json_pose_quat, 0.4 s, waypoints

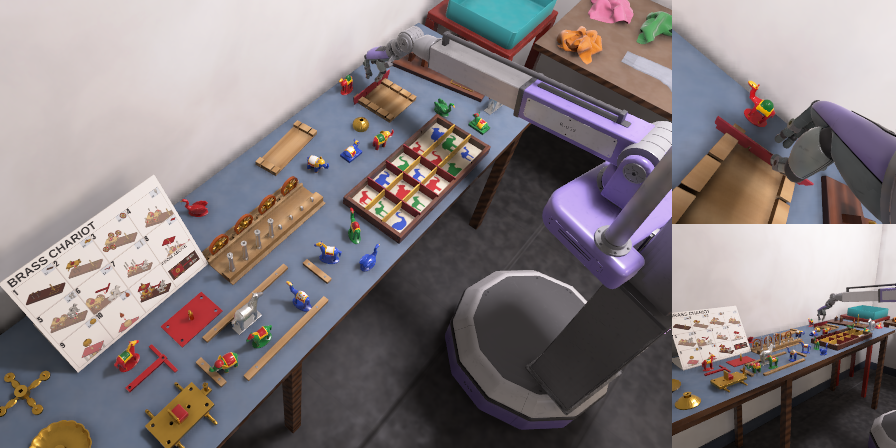R 901 199 70, 0 0 -100, 95 30 0, 17, tips 14 31 122, 23 63 123, 6 64 123, -8 31 78, -18 32 70. Base. Camera -293 1215 1405, 46 -35 -82, -55 -84 5
{"arm": {"position": [0.901, 0.199, 0.070], "rotation": [0.001, -0.593, -0.805, 0.001], "gripper": 0.017, "thumb": [0.014, 0.031, 0.122], "index": [0.023, 0.063, 0.123], "middle": [0.006, 0.064, 0.123], "ring": [-0.008, 0.031, 0.078], "little": [-0.018, 0.032, 0.070]}, "base": [0.000, 0.000, 0.000]}

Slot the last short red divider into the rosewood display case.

{"arm": {"position": [0.901, 0.199, 0.042], "rotation": [0.000, -0.593, -0.805, 0.001], "middle": [0.006, 0.063, 0.123], "ring": [-0.008, 0.031, 0.077], "little": [-0.018, 0.032, 0.071]}}
